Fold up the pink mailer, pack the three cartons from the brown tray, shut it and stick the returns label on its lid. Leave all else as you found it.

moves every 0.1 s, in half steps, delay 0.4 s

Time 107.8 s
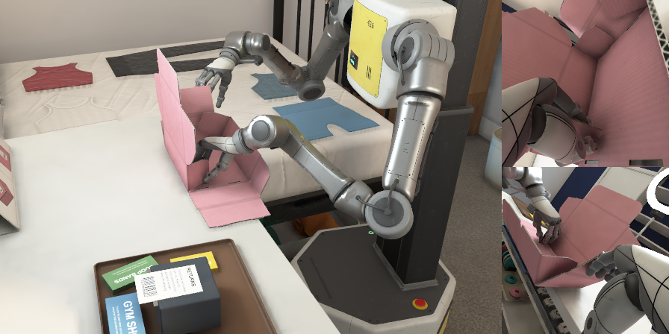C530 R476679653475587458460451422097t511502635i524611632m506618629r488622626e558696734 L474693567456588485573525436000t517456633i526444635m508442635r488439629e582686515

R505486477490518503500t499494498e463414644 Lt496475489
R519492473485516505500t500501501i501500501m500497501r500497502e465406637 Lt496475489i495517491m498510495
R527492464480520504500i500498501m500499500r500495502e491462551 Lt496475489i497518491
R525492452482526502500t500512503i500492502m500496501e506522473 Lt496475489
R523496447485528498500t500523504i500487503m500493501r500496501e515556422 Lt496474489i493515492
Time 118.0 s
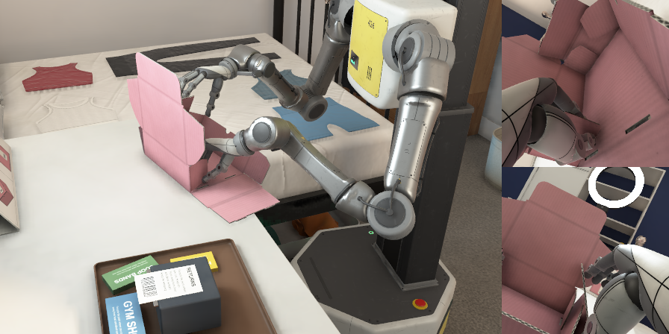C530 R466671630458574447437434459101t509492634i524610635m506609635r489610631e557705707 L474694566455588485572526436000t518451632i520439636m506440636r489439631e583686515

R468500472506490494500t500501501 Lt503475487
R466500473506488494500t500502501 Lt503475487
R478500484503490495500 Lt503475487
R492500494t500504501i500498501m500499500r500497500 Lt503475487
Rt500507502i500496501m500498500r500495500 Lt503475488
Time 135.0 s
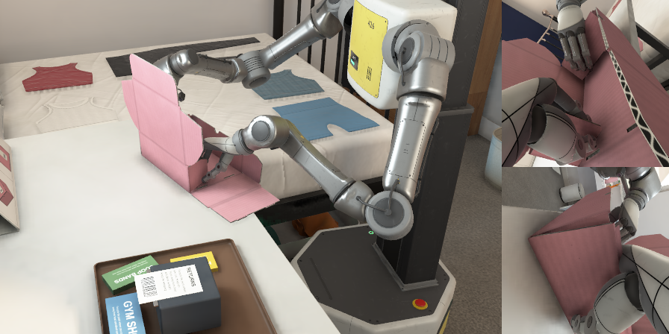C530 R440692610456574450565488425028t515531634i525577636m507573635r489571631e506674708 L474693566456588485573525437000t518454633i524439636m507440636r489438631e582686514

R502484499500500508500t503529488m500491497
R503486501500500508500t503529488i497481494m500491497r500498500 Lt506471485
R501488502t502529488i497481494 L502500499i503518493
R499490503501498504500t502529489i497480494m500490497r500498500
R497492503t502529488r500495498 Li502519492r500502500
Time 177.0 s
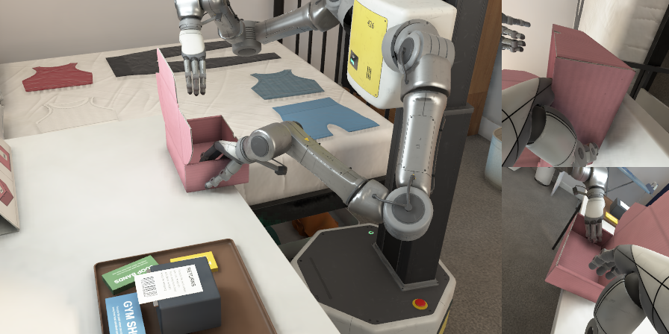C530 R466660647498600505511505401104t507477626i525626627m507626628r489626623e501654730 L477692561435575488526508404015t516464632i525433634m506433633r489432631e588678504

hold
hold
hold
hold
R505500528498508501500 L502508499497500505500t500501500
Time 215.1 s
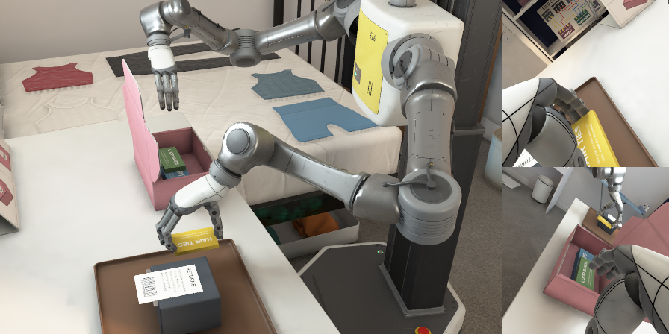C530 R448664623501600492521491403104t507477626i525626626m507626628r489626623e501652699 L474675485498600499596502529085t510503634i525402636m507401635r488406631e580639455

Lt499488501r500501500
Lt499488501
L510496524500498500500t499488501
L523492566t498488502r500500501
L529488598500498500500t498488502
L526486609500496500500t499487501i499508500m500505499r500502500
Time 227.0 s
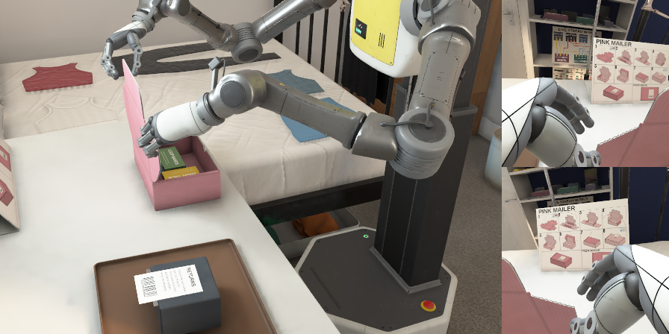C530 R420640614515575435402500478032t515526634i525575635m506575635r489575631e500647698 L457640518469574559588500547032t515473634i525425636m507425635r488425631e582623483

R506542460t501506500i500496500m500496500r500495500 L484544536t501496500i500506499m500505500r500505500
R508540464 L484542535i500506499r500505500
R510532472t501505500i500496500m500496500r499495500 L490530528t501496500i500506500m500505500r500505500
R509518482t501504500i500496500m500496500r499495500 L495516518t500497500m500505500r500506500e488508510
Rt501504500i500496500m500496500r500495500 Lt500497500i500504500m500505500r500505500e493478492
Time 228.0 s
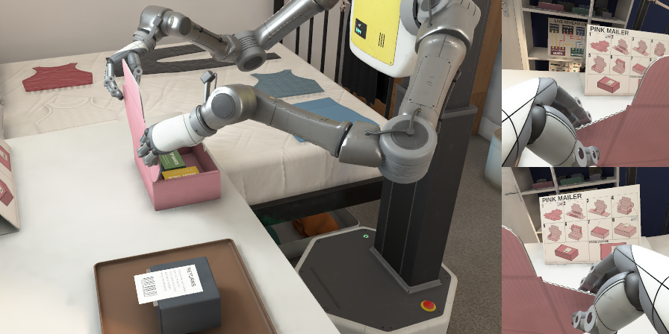C530 R422650604516575435402501478016t516535634i525567635m506568635r489566631e503651691 L453650527469574559588498548017t516467634i525435635m507434635r489434632e577628488

Rt501504500i500495500m500495500r500494500 Lt501496501i499505500m500505500e492480496
R504500499t500499500i500495500m500495500r500500499 Lt501496501i499502500m500504500
Ri500495500m500495500r500501499 L501500502t501496500
Rt501504499i500499500m500500499r500498499 Li500504499r500502500
Rt502518494i499494497m500498498r500498499 Lt502484494i498511496m499505497r500505500
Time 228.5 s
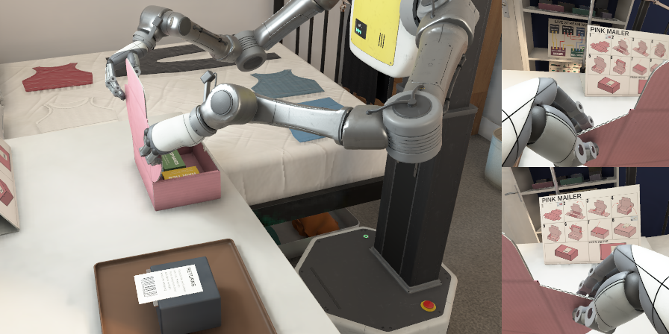C530 R422650604516575436402501478005t517540635i525561635m506561635r488560632e503651691 L453651527469574559588499548004t516462634i526443636m507442636r489443632e577613482

R507500502500510500500t504530487i497488493m500494496r500497499 L504500505500490500500t503473488i496517492m499508495
R511500503500524500500t504534484i497485492m499491495r500495498 L506500506500478500500t504466483i495520490m499510494r500506497
R518498505500534500500t504531485 L510500505500468500500t504467484r501507497
R520498504500538500500t503530485m499490495 L510500505498462501500t503468485i499520491
R520498502500538500500t503530485r501494498 L511500507500460500500t503468484i497519491
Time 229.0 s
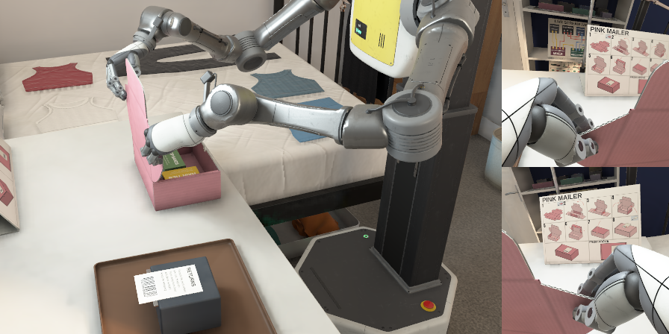C530 R422651604515575435402501479000t517542634i525556635m507558635r488560631e503652691 L453651527468574559587499549000t517460634i525445636m506445635r488446632e576612482

R518498503500540500500t503530485 L511498509500460500500t503467484i496518491r500508496
R519498500500540500500t503530485 L512498513500460500500t503467484i496517492e480536529
R521500500500540500500t503531485r500492497 L516500516500458500500t503467484m500509496e476534531
R527498498500540500500t503530485 L519500521500458500500t503467484e472536536
R532500494500540500500t503531485 L521500527501460502500t503467484i496516492e466536540
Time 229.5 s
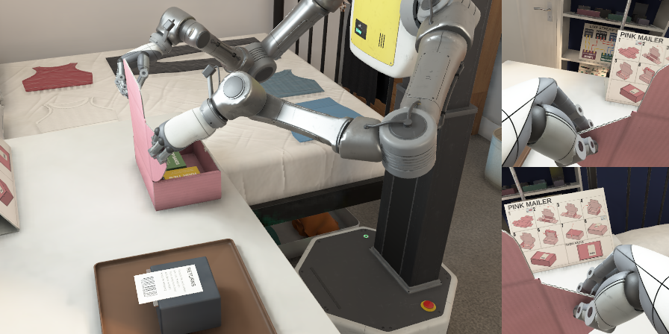C530 R425650604494575434401501510000t517543634i526556634m507558635r489560632e510660686 L454650528452575546568499573000t517459634i524446635m506445635r489445633e577624486

R538500488499538503500t503531485e522514457 L522502535499462503500t503467484
R546502479499534503500t503530485e515508474 L523502545499466503500t503467484m499509495
R550504472497532505500t503530485r500493497e509504476 L518504557499466504500t503468485i496518492
R547508464495532506500t503530486m499491496e506500471 L512506563498466507500t503468485i496520491
R547514462493528511500t503530486i495482491m499492496r500497499e506502479 L511514562497470511500t502469485i495522490r500504498
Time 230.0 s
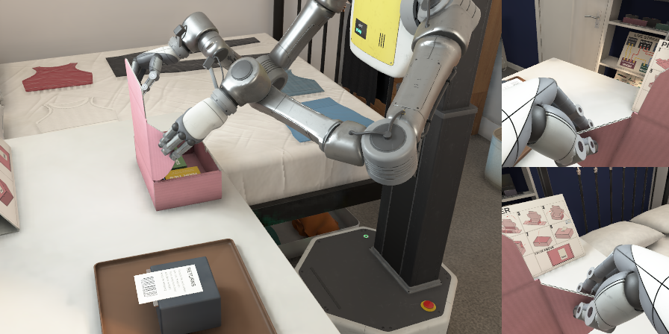C530 R431651604470575441411500545000t517543634i526556634m507558635r489560632e518666674 L458651532438574526538500592000t517459634i524446635m507445635r489445633e571633494

R546520467493522517500t503529486i495482492m500493497e511506496 L514520558495478518500t502469485i494522490r500501500e476534556
R546532481490512522500t503529486e526518523 L523532552493490525500t504468484i494523489m499509495r500501500e505540536
R546544494489500526500t504530485m500492496e544528547 L530542541490500528500t504468485e537554524
R545554503488492529500t503530485i500478491e559536561 L535554531489506531500t504469485e564568524
R540564506487492531500t503529485e570536562 L534562527487508531500t504469485e578574528
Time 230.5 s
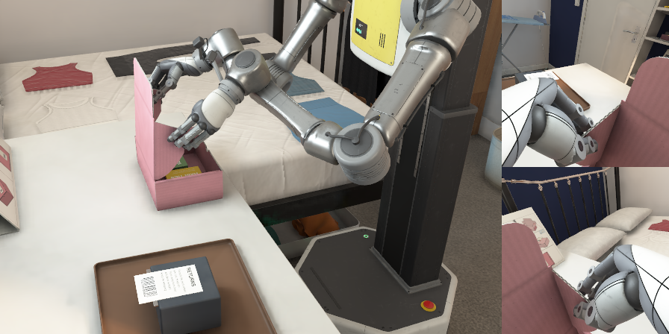C530 R442652598447569450429496570000t518544634i526561635m506557634r489552629e522668668 L462652543428569503507504600000t517458634i526441637m507445635r489452629e561642508

R529560506489492524500t503528485e556526552 L526556521489508524500t504469485e569558525
R517546501492490515500t503526487i496479492m499491495 L516544516493508517500t504469485e549538516
R508528498496492508500t501512495i497490497m500496498 L504528511497508509500t504469485e528518508
R503516497t500501500i499501500m500501500 Lt504469485
R499508498t500499500r500501500 L497504509t504469484
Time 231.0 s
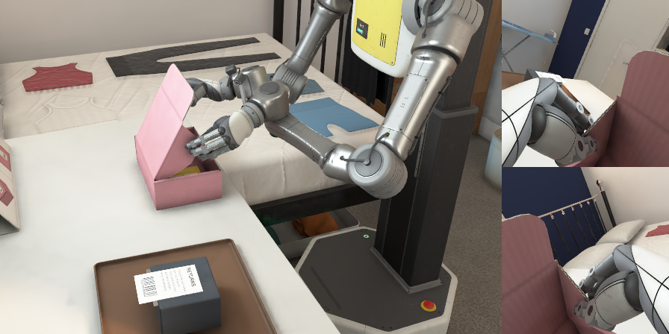C530 R452662600428546448436484575000t518546633i526564636m507559635r489552629e535675680 L471662548411546492499516599000t517457634i526440637m507445636r489453629e572657517

R500504500t500500499 Lt504468485i493524490
R499502503t500500499i500497499 Lt504468485
R499502504t500500499m500501500r500501500 Lt504468485
R506502506t499496500i500500499m500504500r500505500 L500502506t504468484
R516500510t498489501i500503499m500508500r500509500 Lt504468484
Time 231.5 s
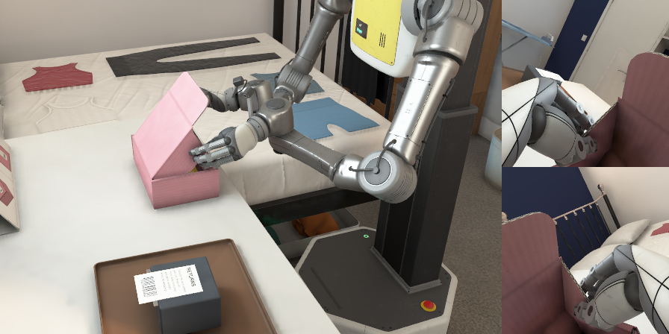C530 R453666601427540445435482574004t518545633i525569637m506561636r489553629e540677685 L472666549408539493500518598000t517458634i527441637m507445635r489453629e579663519

R540498519t497485501i499505498m500510500r500514502 Lt504468484i493522490
R565494528t498489501i499503498r500514502e539510530 Lt504467484
R564488530506498498500i499501498 Lt504468484m499508496
R546484527511496496500i500499499 Lt504467483
R527478531518496492500t500499500i500499500r500502500 Lt504467483
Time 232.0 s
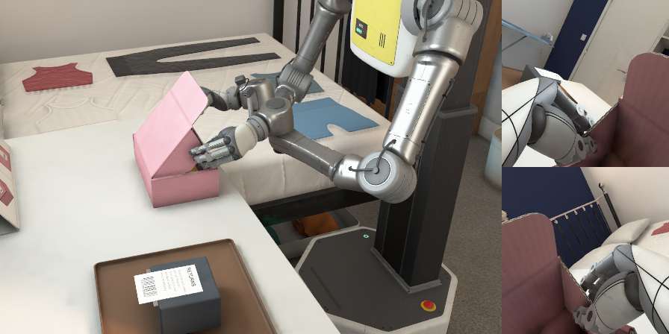C530 R455666603427540444434483573016t516538633i525573636m506566636r489560629e541677687 L472666549408539493500517598000t517458634i527442637m507446635r489453629e579663520

R517472534527494487500t500499500i500499501m500501500r500502500 Lt504468484
R513468534533492485500i500498501e470490512 Lt504468484
R510466531536492487500e460486506 Lt504468484
R506466527536492489500e456484501 Lt504468484
R504464526536492489500t500499500m500501499r500501500e453482496 Lt504467484
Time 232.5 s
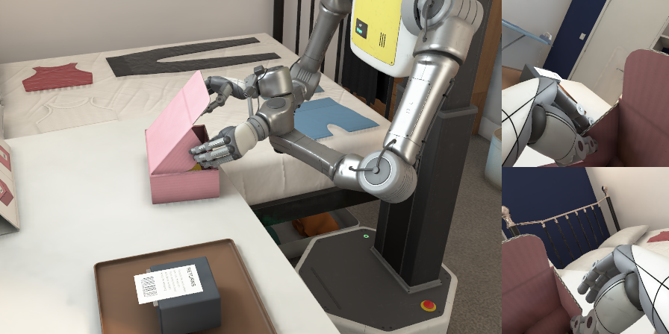C530 R468663611431549447431478569028t515529634i525575635m506572636r489572631e548679694 L472666550408539494501517598000t517458634i527443637m508446635r489453629e579663519

R505462522537490490500e448480493 Lt504467484
R505460517537488490500m500501500e455482483 Lt505467484
R509456508534486496500e470490470 Lt505467484
R511452496529482499500e480496462 Lt505467484
R516448484527478506500e487500458 Lt505467484
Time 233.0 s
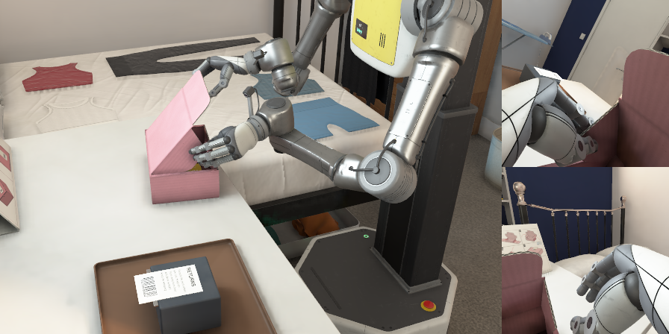C530 R470655620442572462423466554029t515528634i524573635m506573635r489574631e539675696 L472666550408539494501517598000t517458634i527443637m508446635r489453629e579663519

R519444475524476511500e496502453 Lt505467484
R523446466522474516500e506506452 Lt505467484
R523450461521472519500e503502463 Lt505467484
R524458457519472519500 Lt505467484
R522466451517472520500 Lt505467484
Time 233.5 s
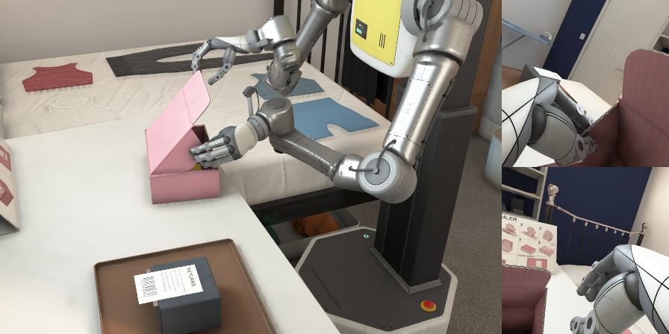C530 R473643620447581475416454529030t515528634i524573635m506574635r489574631e531673689 L472666550408539494501517598000t517458634i527443637m508446635r489453629e579663519

R520478437517472522500 Lt505467484
R515486420519474521500e461478483 Lt505467484
R507492403519476519500e456474468 Lt505467484
R500496393516478518500e459474456 Lt505467484
R498498421511484513500 Lt505467484
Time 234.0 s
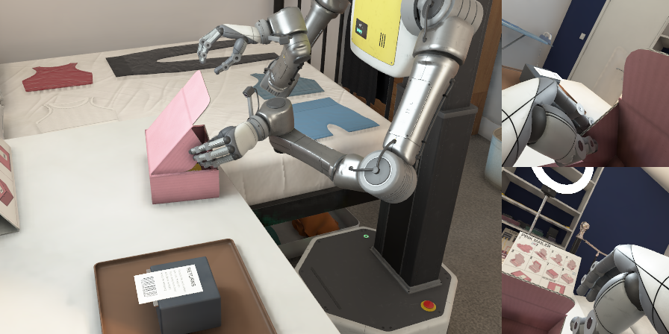C530 R479631608440576476422437498030t515528634i524573635m506574635r489574631e529672681 L472666550408539494501517598000t517458634i527443637m508446635r489453629e579663519

R500498466 Lt505467483
Lt505467483
Lt505467483
Lt505467483
Lt505467483
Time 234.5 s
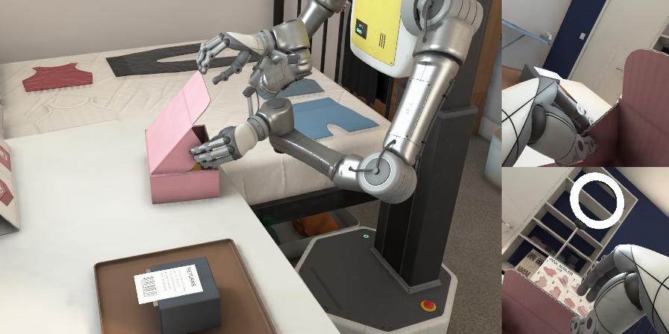C530 R479630585432569476435428476030t515528634i524573635m506574635r489574631e519667672 L472666550408539494501517598000t517458634i527443637m508446635r489453629e579663519

R502500499 Lt505467483
R500502500 Lt505467483
Lt505467483
Lt506467483
R503498501 Lt506467483
Lt506467483
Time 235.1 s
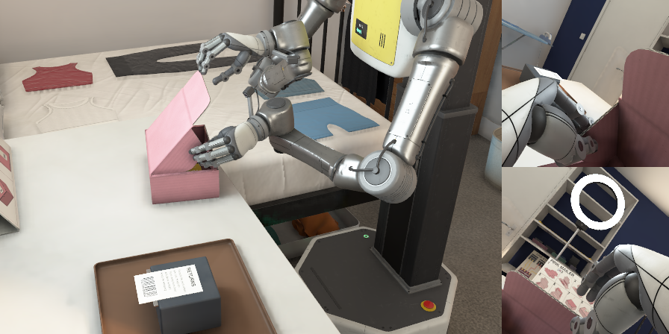C530 R479630585432569475435428476030t515528634i524573635m506574635r489574631e519666672 L472666550408539494501517598000t517458634i527443637m508446635r489453629e579663519

R503498501501504497500 Lt506467483
R501500504503518495500 Lt506467483m498507496
R499506503502528493500t500502500i500498500m500497500r500498500 Lt506467483
R490520501503520495500t500504500m500499500 Lt506467483
R480528498501510497500t500500501i501500500r500497500e501502504 Lt506467483
R475532500t500502500i500497500m500497500 Lt506466483
R479526498t501504500i500495500m500495500r500495500 Lt506466483
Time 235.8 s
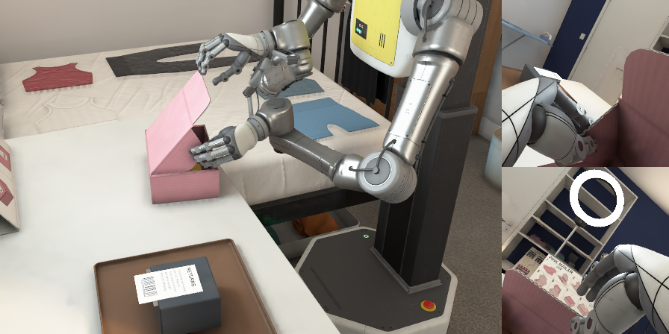C530 R479630586433571479432429479030t515528634i525573635m506574635r489574631e520667669 L472666550408539494501517598000t517458634i527443637m507446635r489453629e579663519

R489516497t501506500m500495500 Lt506466483
R496504499i500495500m500495500r500495500 Lt506466483
R498500501t501504500i500495500m500495500r500495500 L503502501499504498500t506466483e507504502
Rt501505500i500495500m500495500r500495500 L501502502499506498500t504477490i495514494m500505497e513508502
Rt501505500i500495500m500494500r500495500 L501502502499510496500t501494498i499503499m500501499e516506499
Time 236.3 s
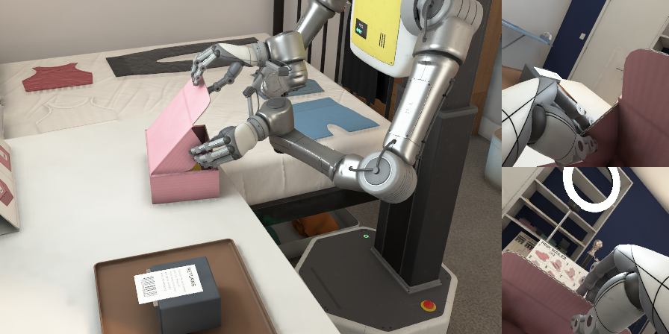C530 R474637585433573487429431485022t515531634i525569635m506570636r489570631e522668667 L472666550408539494501517598000t517458634i527443637m506446635r489453629e579663519

Rt501505500i500495500m500494500r500495500 L501502504499512496500t500501500i501500500m500499500
Rt501505500i500494500m500494500r500495500 L499502504499516498500i501500500r500499500e520502490
Rt501505500i500494500m500495500r500495500 L500500506500516500500
Rt500503499i500498499m500498499r500496500 L500498506500514500500r500498500
Rt501515494i498492496m500496497r500494500 L508498506498510501500t500502500i499498500m500497500r500496500
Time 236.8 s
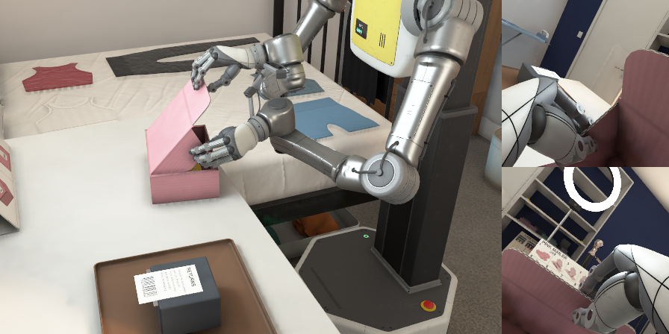C530 R473638585433573486429431485007t517539635i525562636m506562636r489562631e522668668 L472666550408540497505517598000t517458634i526441637m506445635r489453629e582664520

Rt503527487i497486493m499493495r500496498 L534496508t499506499i500492499m500491500r500492500
R503500501t504534483i496482492m499491495r500494497 L556494512500502500500t498510500i497491497m500489500r500482502
Rt504533484r500494497 L560492510t498511500i497487497m500488500r500487501
Rt504532485r500495498 L545490505499502498500t500501500i498501498m500499500r500492501
Rt504532484 L523488495496506495500t500500501i499502500m500499500r500495501
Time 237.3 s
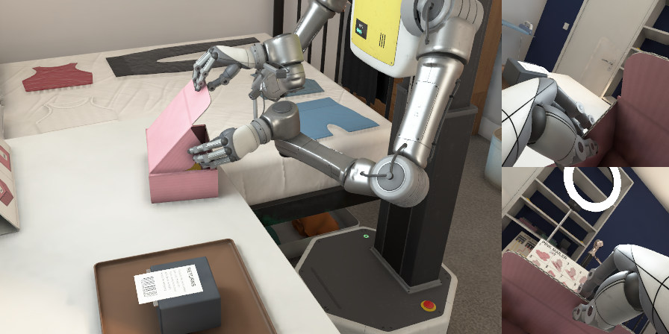C530 R473638585433573486429431485000t517542635i525557635m507557635r489556632e522668668 L473667551409540508516518597004t517460634i528437638m506443635r489451629e586664516

Rt503532484r500494498 L505488484494510489500t499503500i500501501m500496500r500491501e503474461
Rt503531484 L497484476493516483500i500496501m500493500r500491500e498460446
Rt503531484r501494497 L496482474491522480500t500501500i500499500m500497500r500497500e500450439
Rt503531484 L495480470490526476500t500502500i500497500m500497500r500497500e500440433
Rt503531484 L494480468490526474500i500498500e497430430
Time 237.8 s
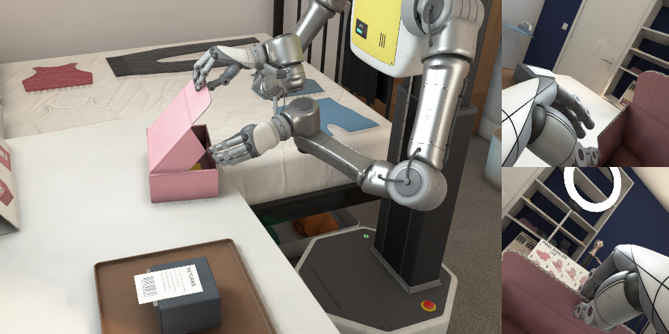C530 R473638585433573486429431485000t517543634i524557635m506557635r488556632e522668668 L484665552410542510519518596021t515469634i525430635m506433635r489434631e595665514

Rt503531484 L492478469490528474500t499506500i500494500m500495500r500494500
Rt503531484 L490480469490528474500t500501500i500499500m500499500r500499500
Rt503531484 L491482471488528474500t499504500i500497500m500496500r500497500
Rt503531484 L492482473488528474500t500501500m500498500
Rt503531485 L490482474488528474500t499505500i500495500m500495500r500495500
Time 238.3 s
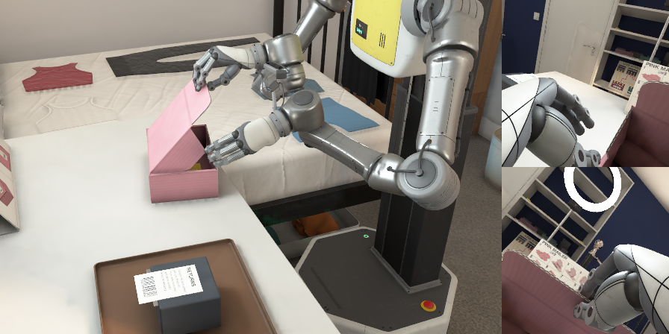C530 R473638585433573486429431485000t517544634i524557635m506557635r489556631e522668668 L483662545423560523541519589031t515473634i525426636m506426635r489426631e595651498

Rt503531485m500492496 L488484474488528474500t500501500i500499500m500499500r500499500e481408460
Rt502531484 L486484477486528475500t499504500i500496500m500496500r500496500e477408465
Rt502531484 L486484477486528475500t500501500i500499500m500499500r500499500
Rt502531484 L485486480486528477500t499505500i500495500m500496500r500495500
Rt502531485 L483486485488530476500t500501500i500499500m500499500r500499500
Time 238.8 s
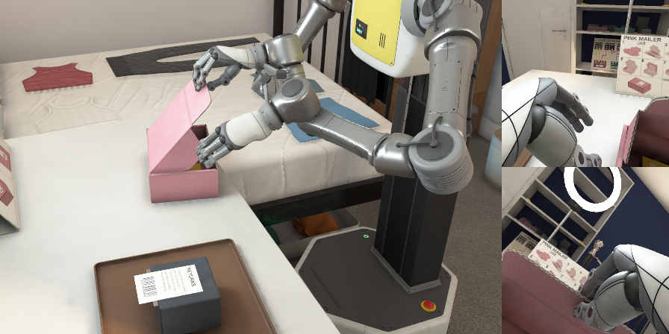C530 R473638585433573486429431485000t517543634i524557635m506557635r489556631e522668668 L481658538447578533567515573040t514478634i525421636m506421635r489421631e593630483

Rt502531485 L480486490489530478500t499504500i500496500m500496500r500496500
Rt502531485 L479488492490530480500t500501500i500499500m500499500r500499500
Rt502531485 L475492495490532482500t499504500i500496500m500496500r500496500
Rt502531485 L472494498492532482500t500501500i500499500m500499500r500499500
Rt502531485 L468494499493532483500t499504500i500496500m500496500r500496500
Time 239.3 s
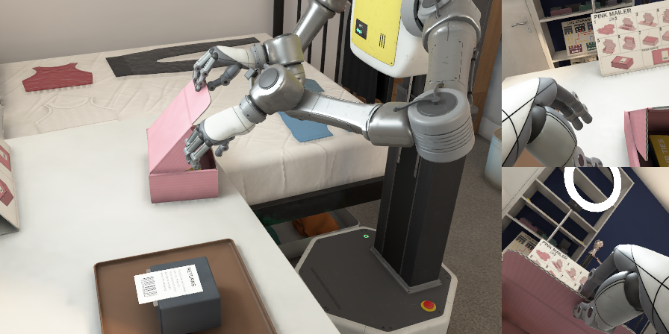C530 R473638585433573486429431485000t517543634i524557635m506557635r489556631e522668668 L478656532475591533586505551049t513482634i525417636m506417635r489416631e586608477

Rt502531485m500492497 L465492501493534483500t500502500i500499500m500499500r500498500
Rt502531485 L461494504493536485500t499505500i500495500m500495500r500495500
Rt502531485 L460494506493536485500t500502500i500499500m500499500r500499500
Rt502531485 L460494506493536485500t499504500i500496500m500496500r500496500
Rt502531485 L461494508491536486500t500502500m500498500r500498500
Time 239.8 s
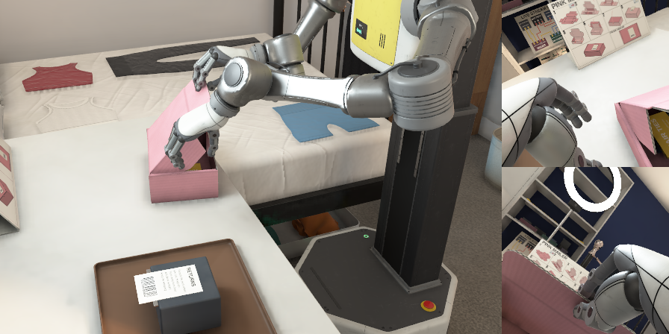C530 R473638585433573486429431485000t517543634i524557635m506557635r489556631e522668668 L472655530501596529597492524056t513485634i525414636m506413635r489413631e575594478

Rt502531485 L461496510492534488500t499505500i500495500m500494500r500495500
Rt502531485 L460496513490536488500t500502500i500497500m500497500r500498500
Rt502531485 L462496514488536489500t499505500i500495500m500495500r500495500
Rt502531485 L466496517486536490500
Rt501531485i497483492 L468496518485536492500t499506499i500494500m500494500r500494500e435494567
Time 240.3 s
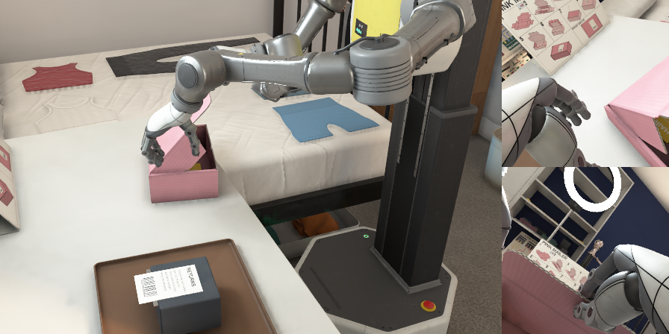C530 R473638585433573486429431485000t517543634i524557635m507557635r489556631e522668668 L462654530523595520597479491065t512490634i525409636m506409635r489408631e558588487

Rt501531485 L469498522486536494500i500497500m500496500e438494570
Rt501531485 L472500530484534495500t499506500i500494500m500494500r500494500
Rt501531485 L473504540480534496500t500503500i500497500m500497500r500497500
Rt501531485 L473514555479534498500t499505500i500495500m500495500r500495500
Rt501531485 L472520570480534502500t500503500
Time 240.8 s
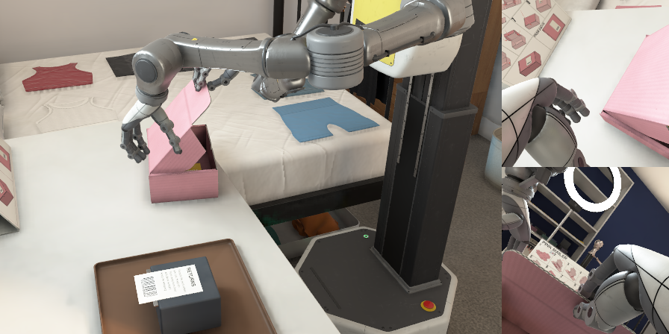C530 R473638585433573486429431485000t517543634i524557635m507557635r489556631e522668668 L452654533536593501587467463078t511496634i525402636m506402636r489402631e541587502

Rt501531485 L472526584478534505500t499503500i499496500m500496500r500496500
Rt501531485 L471528593477534507500t500502500r500497500
Rt501531485r500494497 L472530597479532507500i500498500m500498500e464514599
Rt501531485 L478528589482528508500
Rt501531485 L489516552489516506500
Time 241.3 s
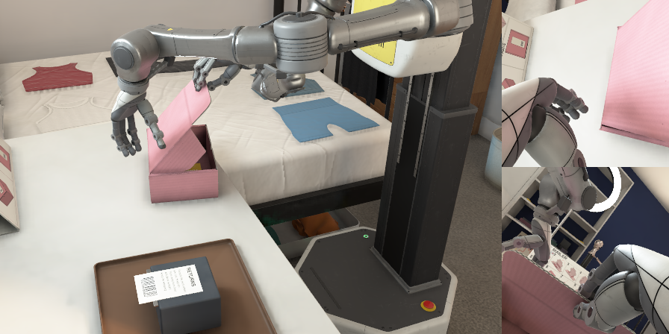C530 R473638585433573486429431485000t517543634i524557635m507557635r489556631e522668668 L444657543535590474570456444093t510504634i525395636m507395636r489394632e527588521

Rt501531485 L498504515497506503500
Rt501531485
Rt501531485 L504498499
Rt501531485
Rt501531485i497484492
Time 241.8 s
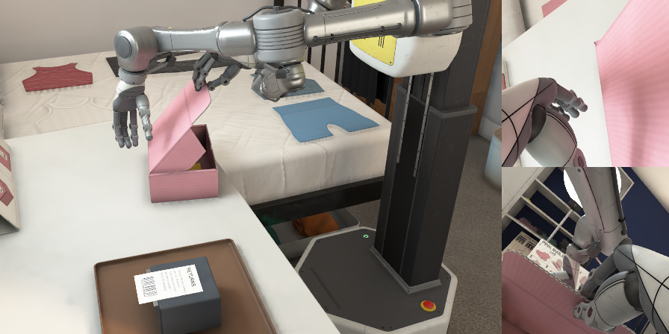C530 R473638585433573486429431485000t517543634i524557635m507557635r489556631e522668668 L437664564522585452557449436098t509506634i525391636m507392636r488391632e519591542

Rt501531485 L509516501501502502500
Rt501531485i498483492 L517542507500508500500
Rt501531485 L522544510500510500500
R503500501499500503500t501531485 L521530508500510500500
R504502501496500514500t501531485i494487494 L520512502
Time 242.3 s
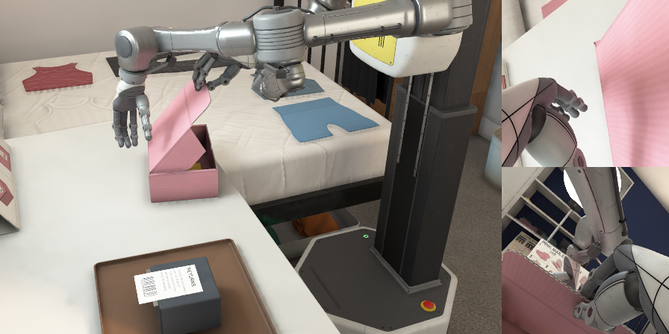C530 R473638585433573486429431485000t517543634i523557635m507557635r489556631e522668668 L436664564521585452557449435098t509506634i525392636m507392636r488391632e519591542

R507504502496500526500t501531485 L515504502500504500500
R508504504494500533500t501531485i494486494e494500542 L509500501
R508506504491500538500t501531485i497484492
R509508503491498538500t501530485i498483492
R509512503491498538500t501530486
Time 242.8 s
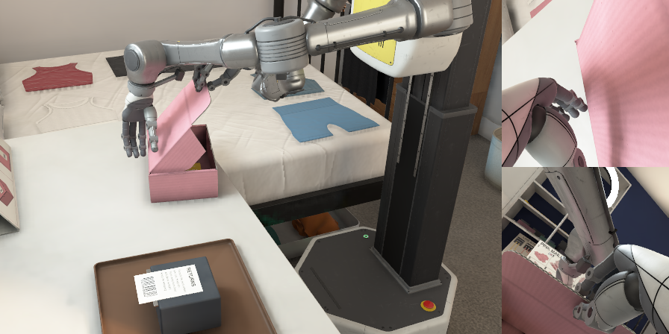C530 R473638585430570486432428486000t517543634i528556635m507556635r489556631e522668670 L440672566517585450552449431098t509506634i525392636m507392636r488391632e521595538

R511518503491500538500t501530486i496484493e488492529
R511526501491500538500t501530486i493486494
R506534500492500536500t501530485i493485493r500492496
R500542500494498529500t501529486i495483492m499491495
R494546500497500518500t501528487i495482492
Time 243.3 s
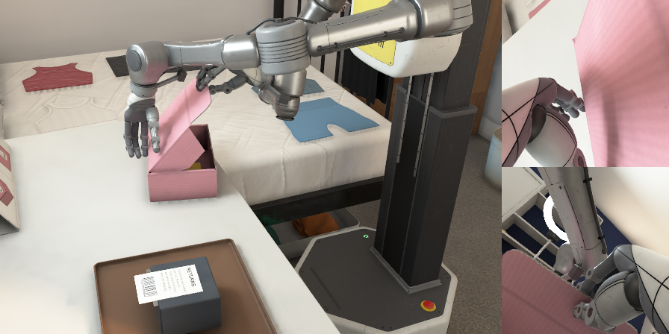C530 R474639586411542482459409491000t517543634i529557635m507557636r489557631e521668680 L441672566517585450551449431098t509506634i525392636m507392636r488391632e521595537

R489548499t500527487 Li503503501
R484550497499500496500t503529485i493481491m499489494r500495498 L507500502502502499500i505505501
R480548498501500491500t503527487i493483492m499490495 Li507507502
R486538496501500491500t501514495i498493497m499496498r500499500 Li507508502
R494532495503500489500t500501499i503501500m500500501r500502501 L508500504i507509502
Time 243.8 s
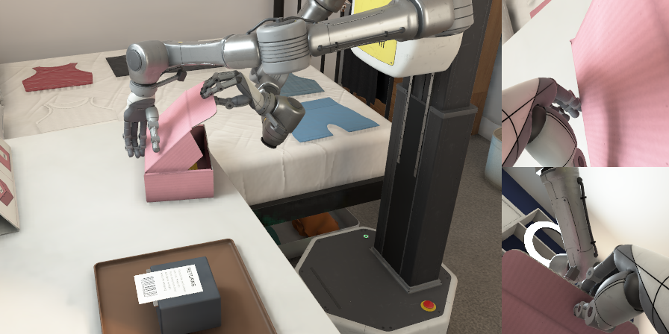C530 R477646586403514480487401497000t518545633i528558636m507558636r489558632e520667684 L441672565517585450553449432100t509506634i521388634m507392636r488391632e521595537

R495530491504500486500i502502500r500502500 Li508510503
R498524488502500487500e505504490 Li509510503
R503520489503500489500t501506498m500497499r500501500 Li508510503
R501518491504498486500i501501500m500496498r500501500
R498518494503498484500t501504498i500505500m499499498r500505500 Li508509502
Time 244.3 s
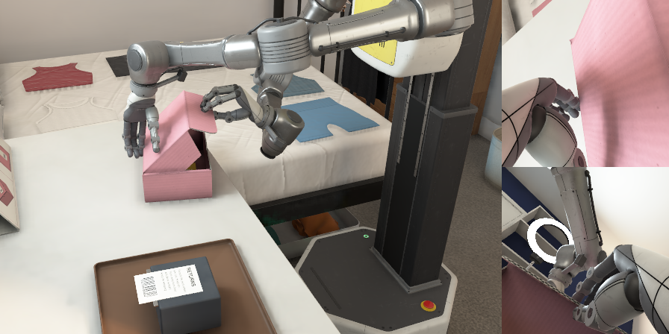C530 R476655586403516480484401497004t517539635i527558635m507561636r489558631e523669683 L441672565517585450554450432100t509506634i520388634m506392636r488391632e521596537

R497518497502498485500t501506498i499503500m499496498r500503500 Li508509502
R495518497503498484500t501504498i497505499m499497497r500506500 Li508510502
R497516497503500484500t501504498i497504499m499494497
R497518499504500480500t500501498i496507499m499496498r500507499
R497516499504500474500t500502498i497506500r500503500 Li507510502
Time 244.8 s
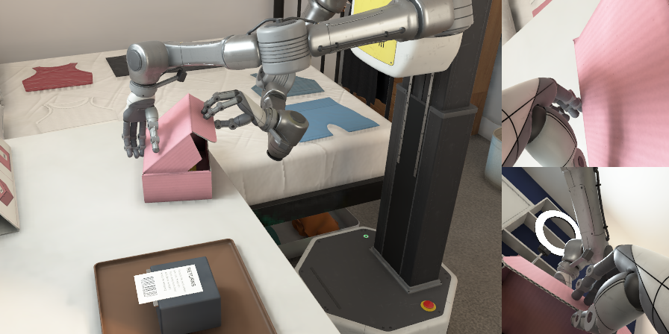C530 R478659584405525481476403495016t516534635i529563636m507568637r489563631e525671682 L441672565516585450554450432098t509506634i523391635m506392636r488391632e521595537

R498516501504498472500t500500498i498506500m500501501r500504500
R498516501504498472500t500500498i500504501m500505503r500505500 Li508510502
R496516501506500473500i501502501m500505503
R498512501505500475500m500505502e506502494 Li505508501
R500508500503500482500t500499501i501500500 Li504506501
